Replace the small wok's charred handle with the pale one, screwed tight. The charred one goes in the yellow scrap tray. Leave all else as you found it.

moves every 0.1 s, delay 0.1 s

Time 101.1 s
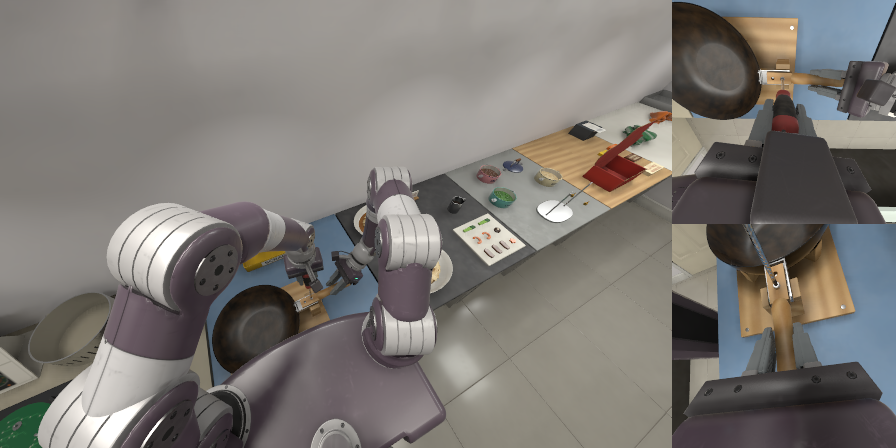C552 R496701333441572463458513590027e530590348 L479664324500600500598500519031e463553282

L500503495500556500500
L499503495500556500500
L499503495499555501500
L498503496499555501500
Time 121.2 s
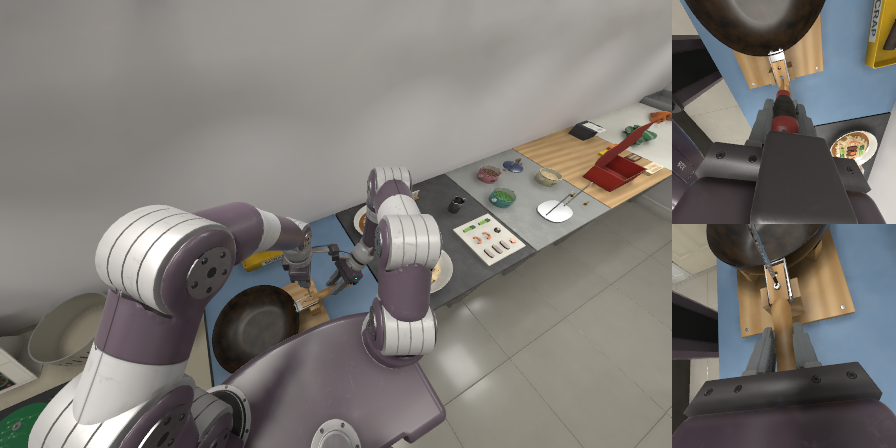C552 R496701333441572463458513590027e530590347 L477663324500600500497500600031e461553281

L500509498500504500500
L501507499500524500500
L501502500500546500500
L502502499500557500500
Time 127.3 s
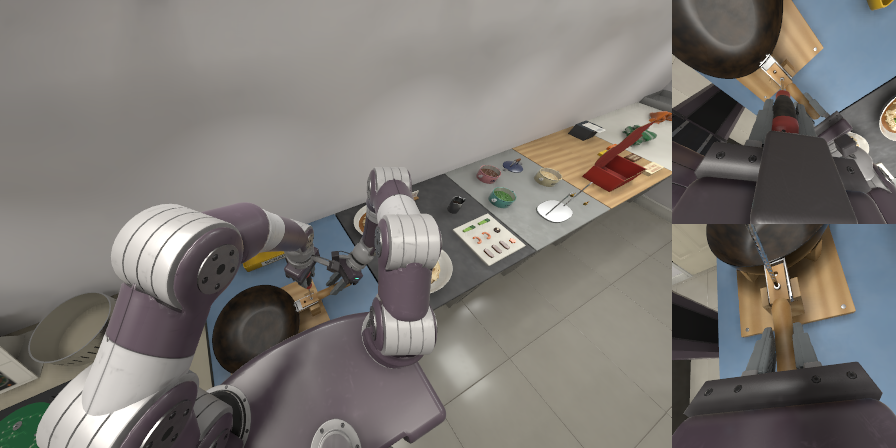C552 R496701333441572463458513590027e530590348 L478666325499600500554500584031e462554283

L501508497500545500500
L501508496499546500500
L500507495499546500500
L500507495499546500500
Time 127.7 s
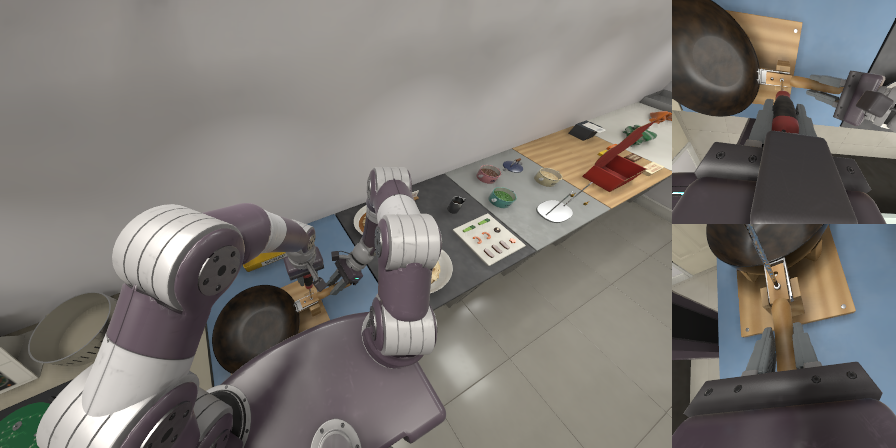C552 R496701333441572463458513590027e530590348 L479666325500600501595500531031e463554283

L500507495499546500500
L499507495499545500500
L498507494499545501500
L498507494499546501500
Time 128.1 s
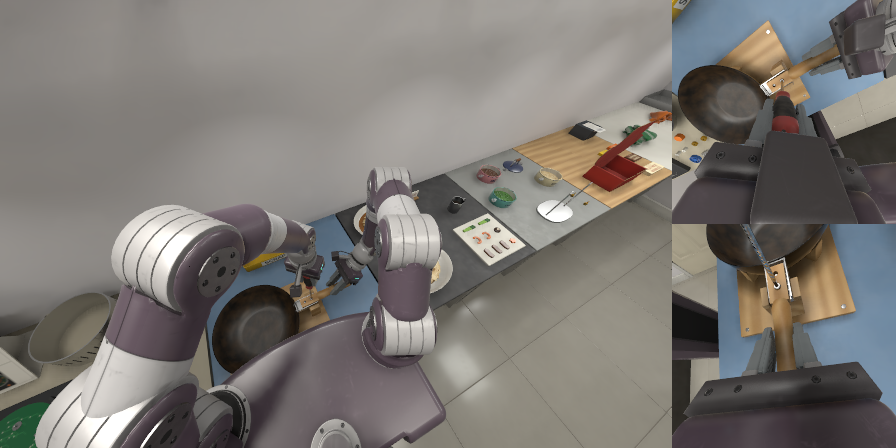C552 R496701333441572462458513590027e530590348 L480666324501600501594500465031e463554282

L498507494499546501500
L497507494499546501500
L496507494499546502500
L496507495500543502500
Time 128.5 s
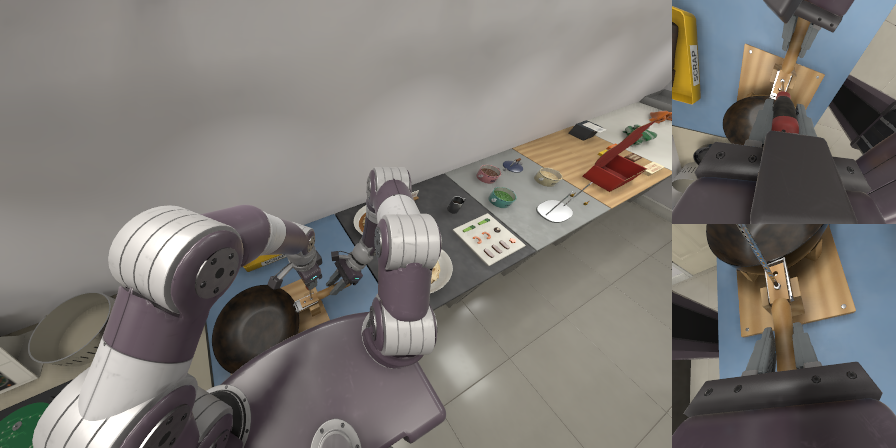C552 R496701333441572462458513590027e529590348 L480666323501600501551500414031e462554282

L497507496500528501500
hold
hold
hold
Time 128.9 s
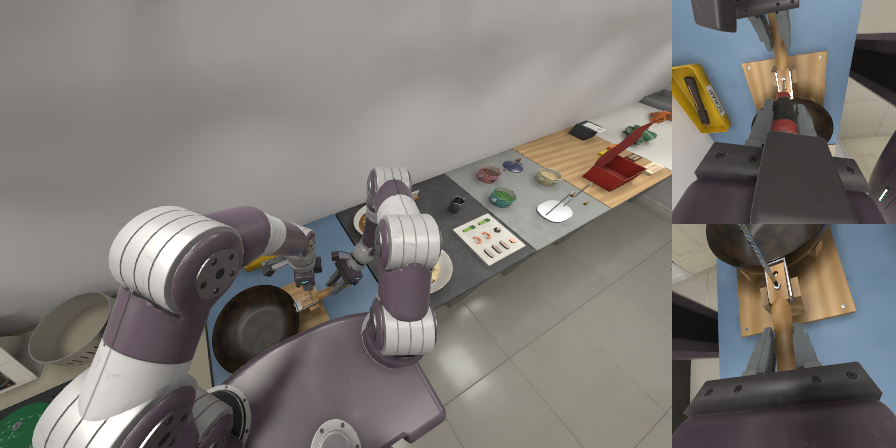C552 R496701333441572463458513590027e529590348 L479666323500600501514501401031e463554282

L498505497499519500500
L497505496499537500500
L497505496500543501500
L496505496500543501500
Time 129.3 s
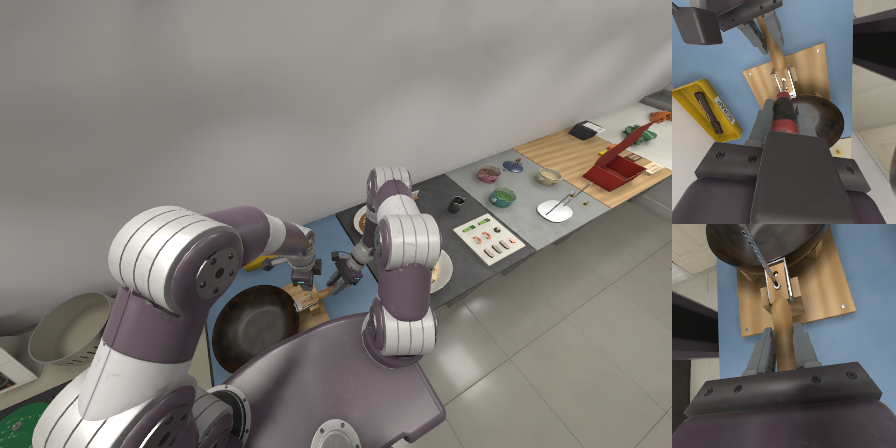C552 R496701333442572463458513590027e529590348 L479666322501600500489500401031e462554282

L496505497500544501500
L497505497499544501490
L497504497499544501490
L496504497499544500490
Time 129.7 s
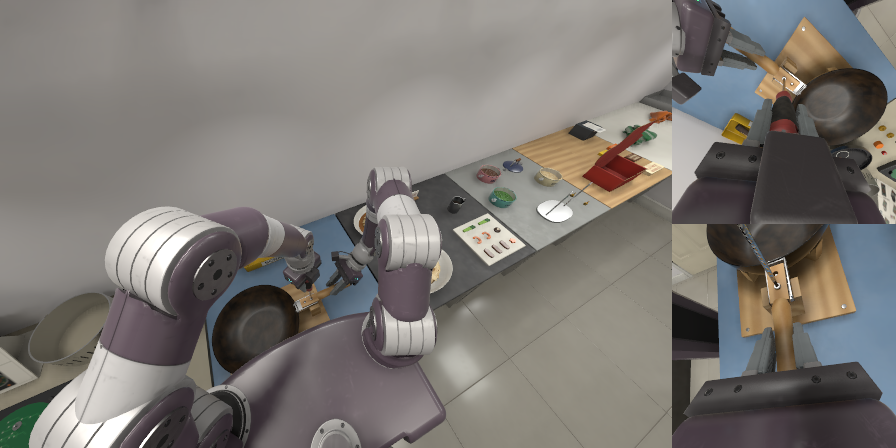C552 R496701333441572463458513590027e530590348 L479666322500600501434501425034e462554282

L496503498499544500490
L496503498499540501500
L497502498499526501500
L498502497499511501500
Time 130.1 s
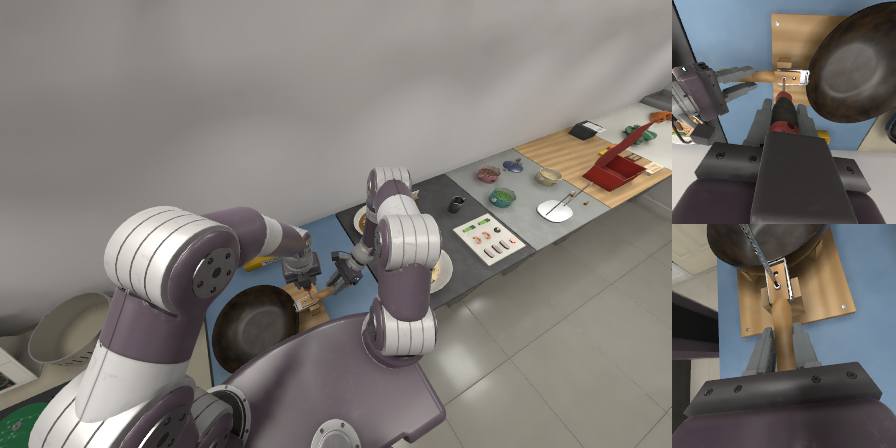C552 R496701333441572462458513590027e529590348 L478667322501600501403501476034e462554282

hold
hold
hold
hold
L498502498499519501500
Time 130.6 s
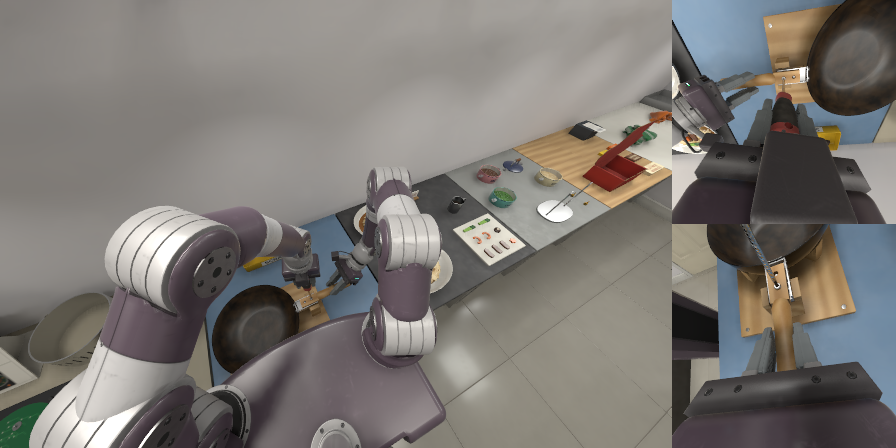C552 R496701333441572462458513590027e530590348 L478667322501600501401501484033e462554282

L498502498499534501500
L497502498499526501500
hold
L498501498500504501500
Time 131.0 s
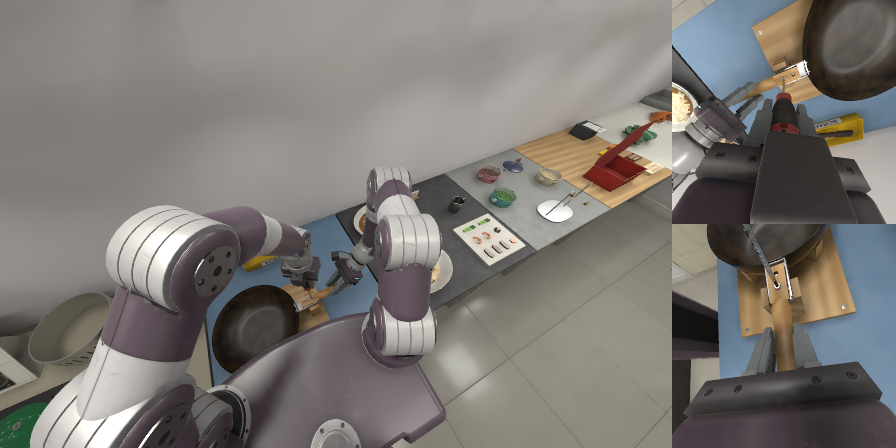C552 R496701333441572462458513590027e529590348 L478667322501600500401501514033e461554282

hold
L498501498500502502500
L499498498500498501500
L498495498500494501500
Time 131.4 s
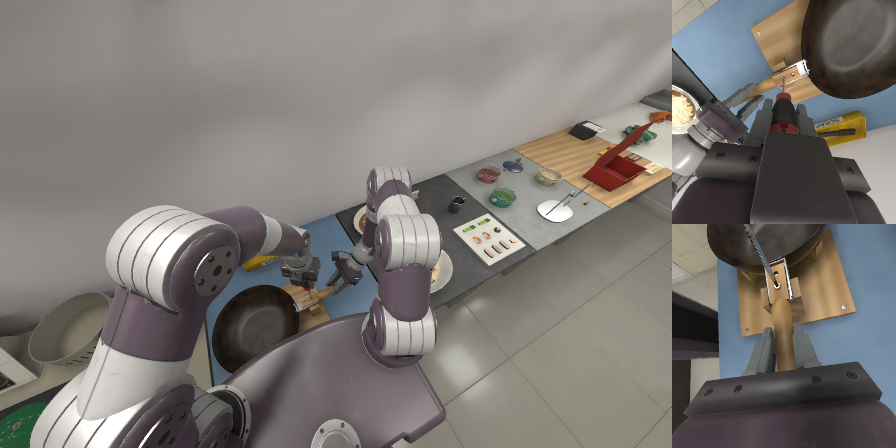C552 R496701333441572462458513590027e529590348 L477667322501600500401501515033e462554282

L499490498500494501500
L500488498500494501500
L500492497500477500500
L501497497500458499500
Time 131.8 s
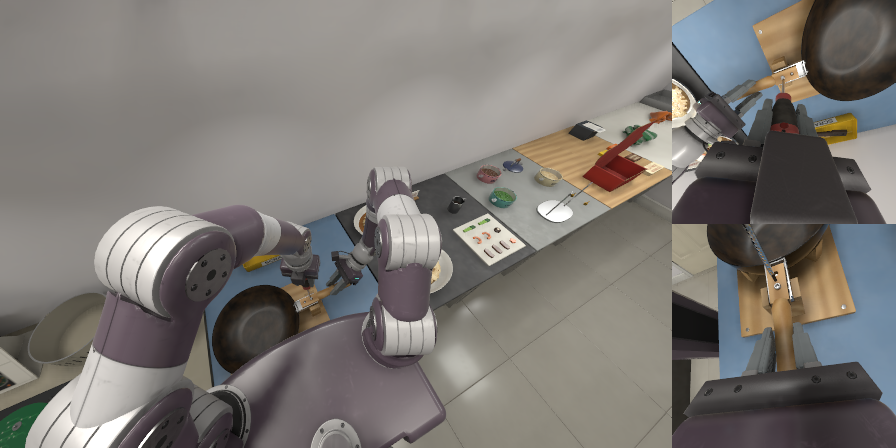C552 R496701333442572462458513590027e530590348 L477664322500600500400500507033e461552280

L501499498500449499500
L502499498500447500500
L502499498500446500500
L502499498500446500500
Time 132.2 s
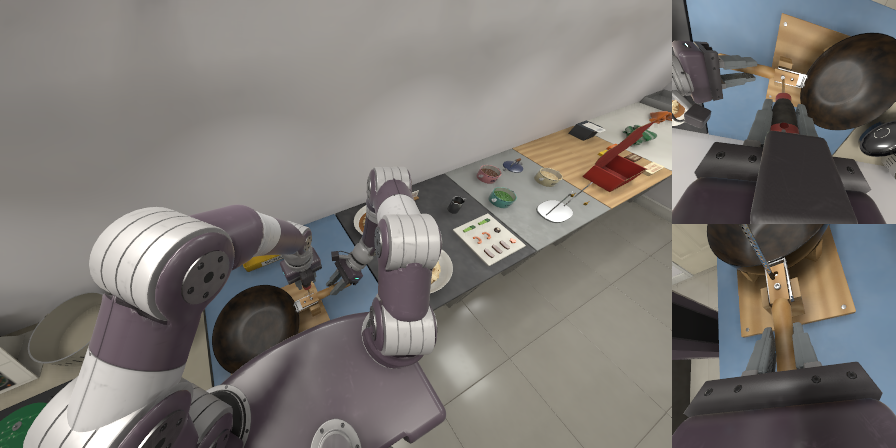C552 R496701333442572462458513590027e530590348 L478663322500600500419500441033e462552280

L502499499500447500500
L502499500500447499500
L501499500500446499500
L500499500500446500500
